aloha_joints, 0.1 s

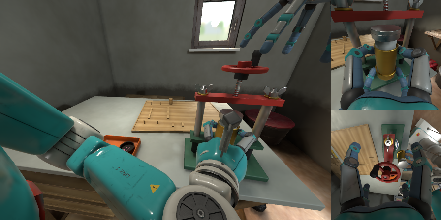R joints 106 21 -77 62 107 -82 -102, 515 43 348, 5 20 -98, -96 27 0, 126, tips 0 -73 123, 72 0 123, 0 72 123, -73 0 123. L joints 26 19 -75 114 -55 -95 -144, 409 84 149, 98 12 -14, 18 -69 70, 66, tips 0 37 122, 36 0 122, 0 -43 123, -42 0 123. Torso joints 470. Base. Head 39 26. Camera 148 58 334, 70 57 -44, 63 -78 0
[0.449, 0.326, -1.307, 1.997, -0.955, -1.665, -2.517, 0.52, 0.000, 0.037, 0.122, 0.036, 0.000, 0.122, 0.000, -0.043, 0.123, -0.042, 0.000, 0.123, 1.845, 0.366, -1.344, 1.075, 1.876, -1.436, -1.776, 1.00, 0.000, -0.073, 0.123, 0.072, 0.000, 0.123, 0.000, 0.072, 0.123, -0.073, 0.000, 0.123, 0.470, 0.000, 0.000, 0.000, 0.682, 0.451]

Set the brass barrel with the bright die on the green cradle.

[0.448, 0.326, -1.308, 1.997, -0.959, -1.665, -2.517, 0.41, 0.000, 0.004, 0.107, -0.014, -0.005, 0.089, -0.002, 0.013, 0.086, 0.013, -0.005, 0.085, 1.844, 0.367, -1.344, 1.078, 1.876, -1.436, -1.775, 1.00, 0.000, -0.073, 0.123, 0.072, 0.000, 0.123, 0.000, 0.072, 0.123, -0.073, 0.000, 0.123, 0.470, 0.000, 0.000, 0.000, 0.682, 0.450]
